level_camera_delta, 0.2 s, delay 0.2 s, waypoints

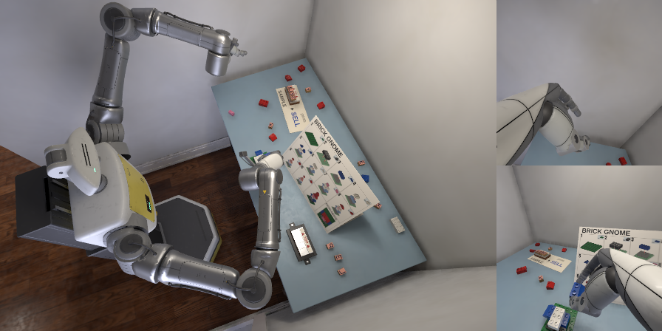R 31 981 478, -17 82 54, 93 -4 36, 14, tips 15 30 134, 17 72 135, 7 49 68, -11 46 61. L -75 795 891, 63 61 49, 61 1 -79, 26, tips 14 -22 134, 16 -80 136, 7 -47 80, -11 -44 71. Base. Camera 1959, -5 91 41, 100 5 0

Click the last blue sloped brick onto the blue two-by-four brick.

R491591517499501503486t499516496i502485496m500499501r500499500 L500500500500500500499t500500500i500500500m500500500r500500499 B499501500
